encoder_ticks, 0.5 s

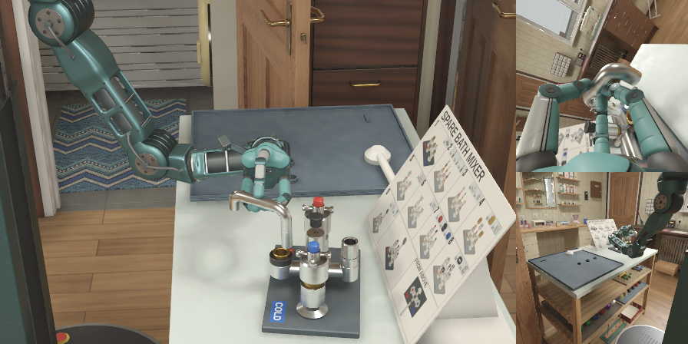R joints 14 25 78 -119 -79 -96, 473 -343 181, -12 -98 -16, 6 16 -99, 10, tips 0 -26 152, 6 3 152, -6 4 146. Torso joints 606. Base. Camera 468 -1632 956, 0 88 -48, 100 -1 -1
2206,2329,2939,693,1149,952,10,0,-26,152,6,3,152,-6,4,146,606,0,0,2048

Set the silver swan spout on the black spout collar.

2207,2328,2915,682,1141,966,0,0,2,136,-6,-16,139,0,-13,137,606,0,0,2048
